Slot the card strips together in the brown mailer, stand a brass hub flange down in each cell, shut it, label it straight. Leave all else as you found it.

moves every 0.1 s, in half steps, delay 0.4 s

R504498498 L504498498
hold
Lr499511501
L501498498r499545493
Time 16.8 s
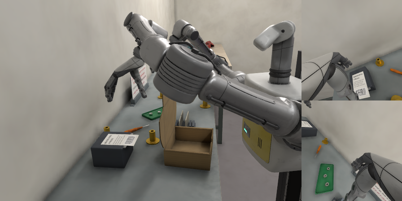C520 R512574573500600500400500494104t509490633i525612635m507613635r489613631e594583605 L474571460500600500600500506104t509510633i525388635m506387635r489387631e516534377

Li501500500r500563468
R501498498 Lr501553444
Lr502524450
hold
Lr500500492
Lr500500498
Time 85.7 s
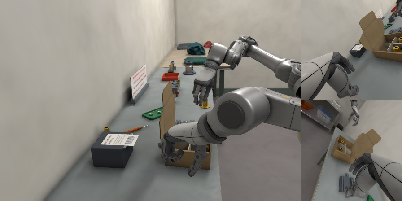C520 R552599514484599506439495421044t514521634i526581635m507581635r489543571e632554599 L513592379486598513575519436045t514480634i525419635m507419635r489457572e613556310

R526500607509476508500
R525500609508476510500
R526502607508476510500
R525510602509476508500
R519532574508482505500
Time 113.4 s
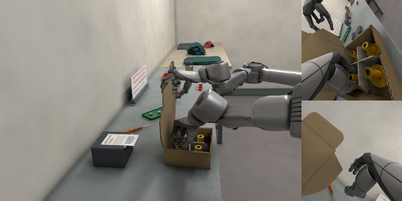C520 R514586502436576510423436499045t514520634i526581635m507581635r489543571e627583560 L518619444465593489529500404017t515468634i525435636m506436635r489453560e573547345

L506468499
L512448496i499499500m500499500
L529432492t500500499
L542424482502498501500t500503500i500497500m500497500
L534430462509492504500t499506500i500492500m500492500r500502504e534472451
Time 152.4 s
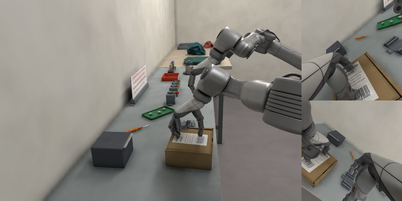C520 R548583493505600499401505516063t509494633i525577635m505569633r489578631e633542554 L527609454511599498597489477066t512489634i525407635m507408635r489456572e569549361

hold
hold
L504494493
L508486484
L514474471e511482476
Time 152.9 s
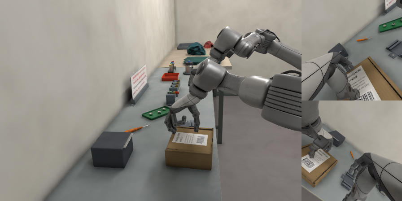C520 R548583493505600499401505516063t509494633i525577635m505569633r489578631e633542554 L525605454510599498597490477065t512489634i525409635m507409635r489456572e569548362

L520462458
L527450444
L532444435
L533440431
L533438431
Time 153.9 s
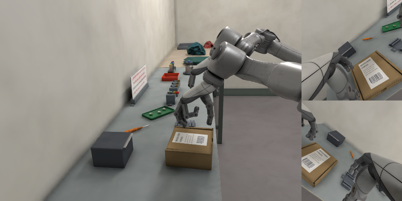C520 R548583493505600499401505516063t509494633i525577635m505569633r489578631e633542554 L533589434509600498597491477065t512490634i525409635m507409635r489456572e578539342

L510482480
L505492492
L504496498
hold
hold
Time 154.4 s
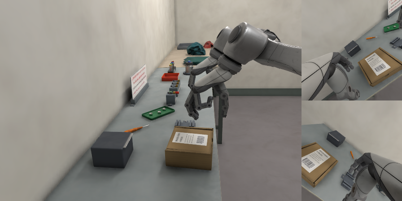C520 R548583493505600499401505516063t509494633i525577635m505569633r489578631e633542554 L540576420509600498597491477065t512490634i525409635m507409635r489456572e587534329

hold
hold
hold
hold
hold
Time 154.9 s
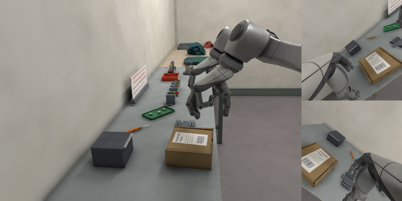C520 R548583493505600499401505516063t509494633i525577635m505569633r489578631e633542554 L541575419510599498597490477065t512490634i525409635m507409635r489456572e588534328

hold
hold
hold
hold
hold
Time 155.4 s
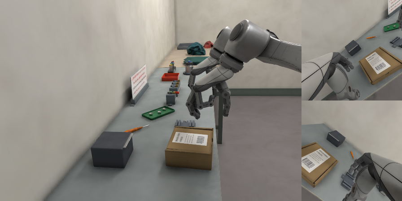C520 R548583493505600499401505516063t509494633i525577635m505569633r489578631e633542554 L541575419510599498597490477065t512490634i525409635m507409635r489456572e588534329

done
